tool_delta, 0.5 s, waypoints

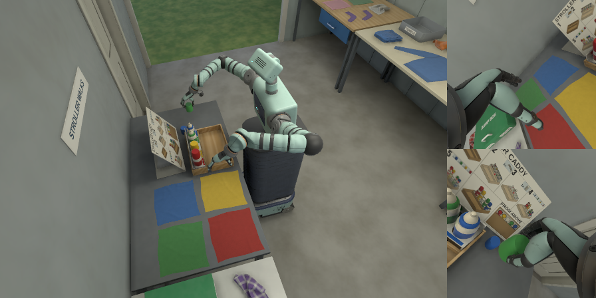R -315 1126 1329, 0 100 0, -98 0 -21, 40, tips 13 12 105, 17 64 105, 3 65 105. L -78 959 687, 0 100 0, 97 0 23, 81, tips 13 10 103, 18 -89 104, 3 -90 105. Base. Camera 1356, -5 77 64, 100 7 0

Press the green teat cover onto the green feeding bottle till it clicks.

R665521488500501490485t503534490i500478494m500488497 L499500500
